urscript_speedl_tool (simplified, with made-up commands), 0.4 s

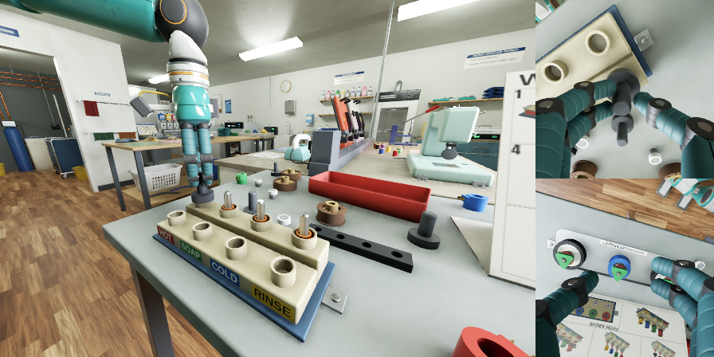R 384 -56 -133, 1 100 1, -96 0 27, 49, tips 0 -34 146, 12 33 147, -12 33 147. L -124 87 317, 1 100 0, -37 1 93, 16, tips 0 17 144, 12 -16 146, -12 -16 146. Base. Camera 186, 0 28 96, 100 0 0

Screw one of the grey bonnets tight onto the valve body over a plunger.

right: speedl(in_tool([0.000, 0.000, 0.000, 0.00, 0.00, 0.00]), a=5)
right: rq_move(154)
right: set_thumb([0.000, 0.000, 0.000])
right: set_index([0.000, 0.000, 0.000])
right: set_middle([0.000, 0.000, 0.000])
left: speedl(in_tool([0.001, 0.000, 0.001, 0.00, 0.00, -1.97]), a=5)
left: rq_move(236)
left: set_thumb([0.000, -0.011, 0.002])
left: set_index([0.000, 0.006, 0.003])
left: set_middle([0.000, 0.012, 0.003])
set_base([0.000, 0.000, 0.000])
